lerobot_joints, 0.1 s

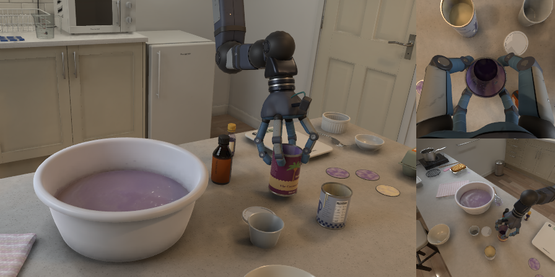R joints 5 15 100 -3 -92 138, 474 -37 1008, 39 -3 -92, -70 -65 -27, 63, tips 0 -39 146, 39 1 146, -1 39 146, -39 0 146. Torso joints 629. Base. Camera 1186 -573 1405, -83 40 -38, 40 91 6
{"j1.pos": 4.8, "j2.pos": 15.0, "j3.pos": 99.9, "j4.pos": -3.0, "j5.pos": -91.8, "j6.pos": 137.6, "grip.pos": 42, "thumb_x.pos": 0.0, "thumb_y.pos": -39.4, "thumb_z.pos": 146.1, "index_x.pos": 38.8, "index_y.pos": 0.8, "index_z.pos": 146.2, "middle_x.pos": -0.8, "middle_y.pos": 39.4, "middle_z.pos": 146.2, "ring_x.pos": -38.8, "ring_y.pos": 0.0, "ring_z.pos": 146.3, "t1.pos": 629.2, "forward.pos": 0.0, "left.pos": 0.0, "turn_left.pos": 0.0}

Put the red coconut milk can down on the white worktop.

{"j1.pos": 4.8, "j2.pos": 14.5, "j3.pos": 97.5, "j4.pos": -2.6, "j5.pos": -89.0, "j6.pos": 137.2, "grip.pos": 32, "thumb_x.pos": 0.0, "thumb_y.pos": -25.7, "thumb_z.pos": 142.1, "index_x.pos": 19.0, "index_y.pos": 0.3, "index_z.pos": 140.2, "middle_x.pos": -0.4, "middle_y.pos": 19.3, "middle_z.pos": 140.2, "ring_x.pos": -18.8, "ring_y.pos": 0.1, "ring_z.pos": 140.3, "t1.pos": 629.3, "forward.pos": 0.0, "left.pos": 0.1, "turn_left.pos": 0.0}
